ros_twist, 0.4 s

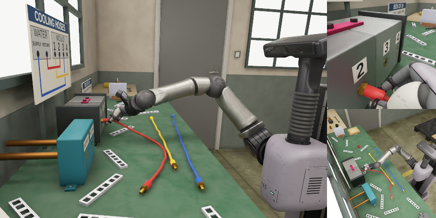R 659 -307 918, 73 7 -68, 11 -99 1, 0, tips 12 33 102, 14 45 105, 6 38 52, -9 37 46. Base. Camera 565 586 1184, -14 -96 -23, -99 14 4

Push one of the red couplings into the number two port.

twist: {linear: {x: -0.003, y: -0.001, z: 0.002}, angular: {x: 0.01, y: 0.00, z: 0.00}}
gripper: {position: 0.000}
thumb: {thumb_x: 0.000, thumb_y: -0.006, thumb_z: 0.008}
index: {index_x: -0.001, index_y: 0.008, index_z: 0.007}
middle: {middle_x: 0.000, middle_y: 0.000, middle_z: 0.002}
ring: {ring_x: 0.000, ring_y: 0.000, ring_z: 0.000}
cmd_vel: {linear: {x: 0.000, y: 0.000}, angular: {z: 0.000}}
